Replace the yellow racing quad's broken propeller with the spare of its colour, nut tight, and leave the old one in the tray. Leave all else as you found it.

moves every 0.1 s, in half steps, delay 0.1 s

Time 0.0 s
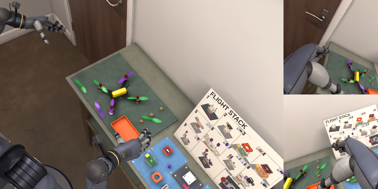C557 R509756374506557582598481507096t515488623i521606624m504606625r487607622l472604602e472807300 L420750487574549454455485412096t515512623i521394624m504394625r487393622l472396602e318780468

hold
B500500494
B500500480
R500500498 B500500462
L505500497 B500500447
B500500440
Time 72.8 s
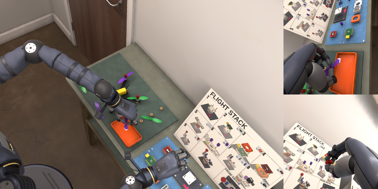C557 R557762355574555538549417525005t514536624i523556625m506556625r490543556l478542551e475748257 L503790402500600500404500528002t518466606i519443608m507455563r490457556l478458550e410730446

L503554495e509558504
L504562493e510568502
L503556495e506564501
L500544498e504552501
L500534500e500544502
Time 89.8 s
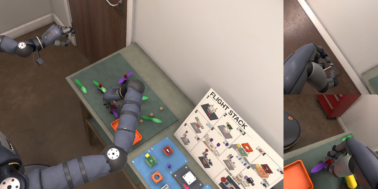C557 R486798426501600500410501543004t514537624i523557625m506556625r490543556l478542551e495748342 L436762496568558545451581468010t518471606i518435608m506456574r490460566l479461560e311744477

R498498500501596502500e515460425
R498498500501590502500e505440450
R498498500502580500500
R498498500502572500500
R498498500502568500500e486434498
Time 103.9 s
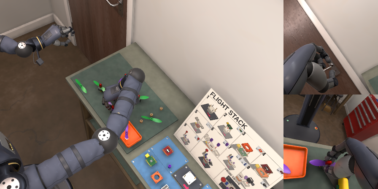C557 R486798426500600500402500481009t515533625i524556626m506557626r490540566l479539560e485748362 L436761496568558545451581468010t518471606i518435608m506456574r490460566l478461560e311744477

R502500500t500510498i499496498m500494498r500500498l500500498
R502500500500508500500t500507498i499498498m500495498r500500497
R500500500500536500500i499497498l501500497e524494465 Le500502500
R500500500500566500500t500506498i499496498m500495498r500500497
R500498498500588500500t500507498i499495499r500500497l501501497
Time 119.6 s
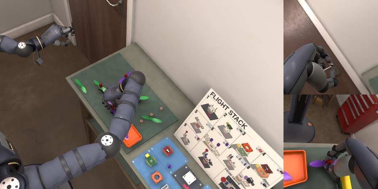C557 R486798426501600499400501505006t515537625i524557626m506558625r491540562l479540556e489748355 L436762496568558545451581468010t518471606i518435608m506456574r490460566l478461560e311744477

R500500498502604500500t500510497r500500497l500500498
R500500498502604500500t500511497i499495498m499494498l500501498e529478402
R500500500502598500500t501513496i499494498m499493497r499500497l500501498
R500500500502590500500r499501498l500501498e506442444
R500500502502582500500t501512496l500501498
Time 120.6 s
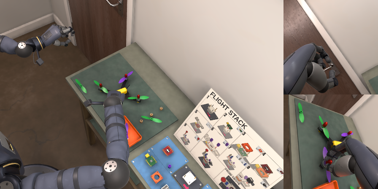C557 R486798426500600500507500600004t513538624i524556625m506557625r490541557l478542552e495727326 L436761496568558545451581468010t518471606i518435608m506456574r490460566l479461560e311744477

R500500502500570500500r500502499l500500499
R500500502500582498500
R500500502500594500500
R500500502500602500500t503511497i498496498e474488578
R501500502500606500500t504512496i498495498
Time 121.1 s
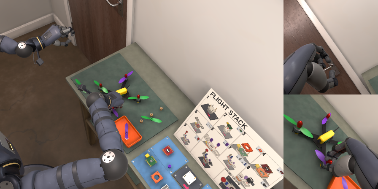C557 R486798426499600500570500571004t514538624i524556626m506557625r490543556l478542551e494726335 L436762496568558545451581468010t518471606i518435608m506456574r490460566l479461560e311744477

R501500502498606500500e460494593
R500500502498606501500
R500500500498606500500
R500500500498606500500e458524576
R498500500500606502500
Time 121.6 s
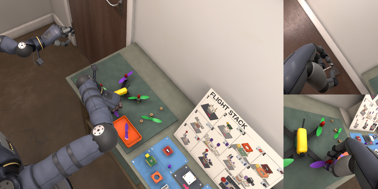C557 R486798427500600501598500482004t515538624i524557626m506557625r490543556l478542551e485727357 L436762496568558545451581468010t518471606i518435608m506456574r490460566l478461560e311744477

R498500500500604502500
R499500498498594501500e460518552
R499500498498578500500
R499498498500546500500
hold
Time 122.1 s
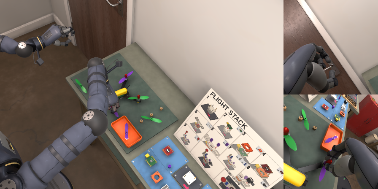C557 R486798427501600500548500413004t515538624i524557626m506557625r490543556l478542551e475733372 L436762496568558545451581468010t518471606i518435608m506456574r490460566l478461560e311744477

R500500498t502510497i499495498m500496498
R500500500500500500500t501508497i499496498
R500500500
Rr500500501l500500501
Rt501506498i499497499m500497498
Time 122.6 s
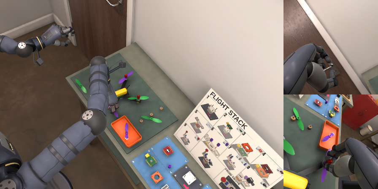C557 R486798427500600500542500409004t515538624i524557625m506557625r490543556l478542551e474734373 L436762496568558545451581468010t518471606i518435608m506456574r490460566l478461560e311744477

R500498500t501502500i500499500m500499500r499500500l501500500
R500496500500494500500t500499500i500501500m500501500r500500499l500500499e499488498
R500498500500468500500t500498500i500502500m500502500e505478489
R500498500500436500500t500497500i500503500m500503500
R500498498502414500500t500496500i500504500m500504500
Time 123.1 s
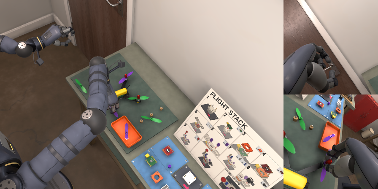C557 R486798427500600500546500411007t515536625i524558625m506558625r490543556l478542551e475732372 L436762496568558545451581468010t518471606i518435608m506456574r490460566l479461560e311744477

R500498498502402500500m500504500e532458446
R500500500500396500500t500497500i500502500m500502500r500500501l501500501
R498500500500396500500r500497503l501497503
R499500498500398500500r500498506l501499504e540480426
R500500498500398500500i499500500m501500500r500499504l501498504
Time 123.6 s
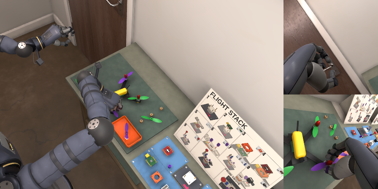C557 R486798427500600500599501486016t514532624i524563625m506563625r490542557l478541551e483724357 L436762496568558545451581468010t518471606i518435608m506456574r490460566l479461560e311744477

R500500498500396500500r500499507l501500505e538494415
R500500498502396500500
R500498498502398500500l500500503
R502500499500402502500l500500502e525512428
R504500499500414502500r500500501e511498451
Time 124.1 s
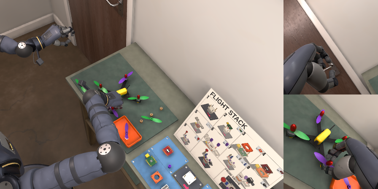C557 R486798426500600500575500566017t514531624i523563625m507563625r490540565l479539558e493723335 L436762496568558545451581468010t518471606i518435608m506456574r490460566l478461560e311744477

R504500501502428500500l500500501
R502500500502434500500
R502500500501436502500
R504500499501436502500e518564488
R504500499500434500500
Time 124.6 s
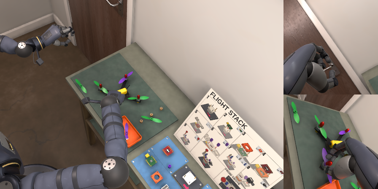C557 R486798426500600499505501600017t514531624i523563625m507563625r490540566l479539559e496727326 L436762496568558545451581468010t518471606i518435608m506456574r490460566l479461560e311744477

R502502499500430500500
R500500500500424500500
R500500502500416500500
R501500502500406500500e487540567
R502502500500398500500
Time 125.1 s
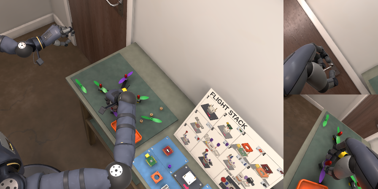C557 R486798426500600499442501581017t514531624i523563625m507563625r490540566l479539559e498744330 L436761496568558545451581468010t518471606i518435608m506456574r490460566l479461560e311744477

R500502502500396500500e464514600
R500502502500396498500
R500500502500406498500
R500500500499420498500
R500498498499452498500
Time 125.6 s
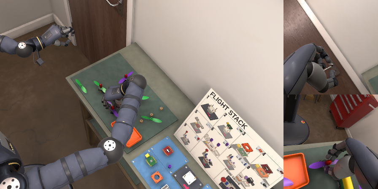C557 R486798427499600500400499503017t514531624i523563625m507563625r490540566l479539559e489749355 L436762496568558545451581468010t518471606i518435608m506456574r490460566l479461560e311744477

hold
R502500499499498498500
hold
hold
R502500499t501505500i500496500m500496500
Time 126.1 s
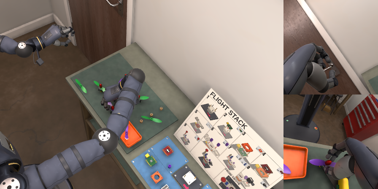C557 R486798426500600500402500482017t514531624i523563625m507563625r490540566l479539559e485748362 L436761495568558545451581468010t518471606i518435608m506456574r490460566l479461560e311744477

Ri500495500m500495500
Rt500505500i500495500m500495500
Rt500505500i500494500m500495500
Rt500500499i500499500m500497500
Rt501504499i500498499m500498499
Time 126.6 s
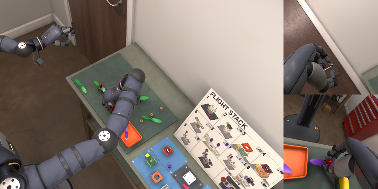C557 R487798426500600500402500482008t515535625i524558626m507558626r490540566l479539559e485748362 L436762496568558545451581468010t518471606i518435608m506456574r490460566l479461560e311744477

Rt501509497i499497498m499496498r500500498l500500498
R500500498500504500500t501513496i499495498m499495497r500500497l501500497
R500500498500532500500e523496467
R500500500500564500500i499494498m500494497r500500497l501501497
R500500498500586500500r500500497e551496408
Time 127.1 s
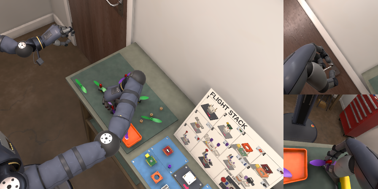C557 R487798426501600499400501498005t515537624i524557625m506557625r490540563l479539557e487748359 L436762496568558545451581468010t518471606i518435608m506456574r490460566l479461560e311744477

R499500498500598500500l500500498
R499498498500604500500r500500497l500500498e540486395
R500500500502604500500
R498498500502598500500t502511497r500501497l500501498e518466422
R498498500502590500500e507440442
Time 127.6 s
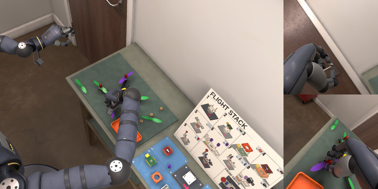C557 R487798426500600498437501578005t515537624i524557625m506557625r491540559l479540553e497745334 L436761496568558545451581468010t518471606i518435608m506456574r490460566l479461560e311744477

R498500500502580500500
R500498500502572500500r499501499l500501499
R500498502500568500500
R500500502500566500500
R498500501500564500500r500501499e491472510
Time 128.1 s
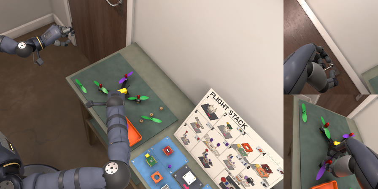C557 R486798426500600499501501600005t515537624i524556625m506557625r490541557l478542552e496730325 L436761496568558545451581468010t518471606i518435608m506456574r490460566l479461560e311744477

R498500501500566500500e499504510
R500500502500570500500
R500500502500582500500
R500500502500594500500
R500500502500602500500e474486578
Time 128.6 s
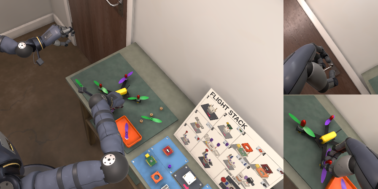C557 R486798426499600500563500577005t515537624i524556625m506557625r490542556l478542551e495727331 L436761495568558545451581468010t518471606i518435608m506456574r490460566l478461560e311744477

R501500502498606500500
R501500502498608500500
R500500502498606500500e458506590
R500500502498606500500
R500500500498606501500
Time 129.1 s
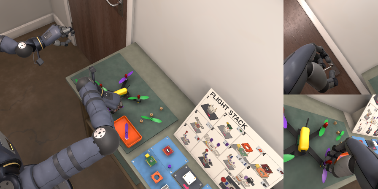C557 R486798426500600501600500492005t514537624i524556625m506557625r490542556l478542551e487726352 L436761496568558545451581468010t518471606i518435608m506456574r490460566l479461560e311744477

R498500500498606501500e462534567
R498500500498604501500t505511496r500501499l500500499
R498500500498594501500e460518552
R499500498500580500500
R499500498500548500500e480504520
